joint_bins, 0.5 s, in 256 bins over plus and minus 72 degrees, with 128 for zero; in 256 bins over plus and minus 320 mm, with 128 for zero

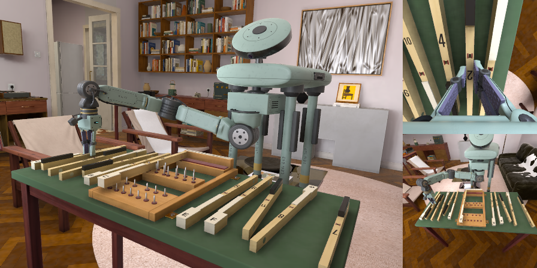R joints 73 103 -83 62 -81 103 -16, 701 -413 933, 0 0 -100, 13 -99 0, 14. Torso joints 591. Base. Camera 1246 670 1229, -73 -66 -18, -67 74 4

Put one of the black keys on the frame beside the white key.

129 138 135 132 136 138 136 0 128 128 128 128
